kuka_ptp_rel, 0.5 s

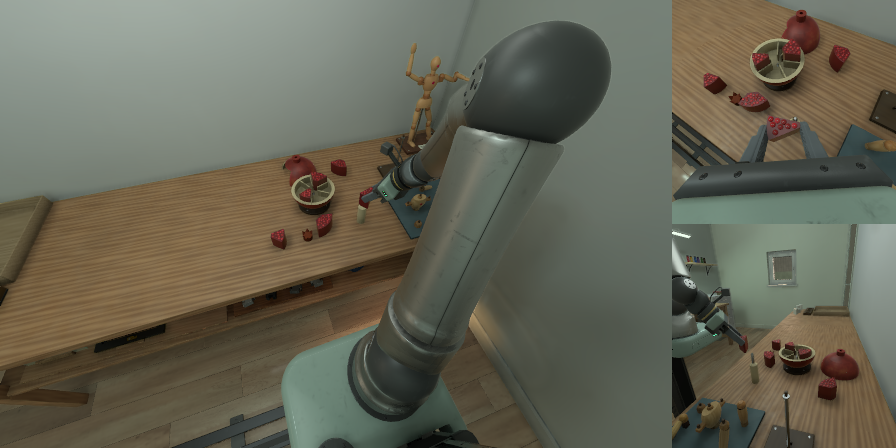R joints 44 19 10 125 60 37 -120, 479 -152 182, 50 35 -79, 57 -82 0, 45. Torso joints 483. Camera 3 126 736, 57 -20 -79, -33 -94 0

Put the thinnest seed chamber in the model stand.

PTP_REL {A1 -9.08, A2 -6.91, A3 0.88, A4 1.36, A5 3.65, A6 -14.68, A7 23.92}
GRIP(34.5)
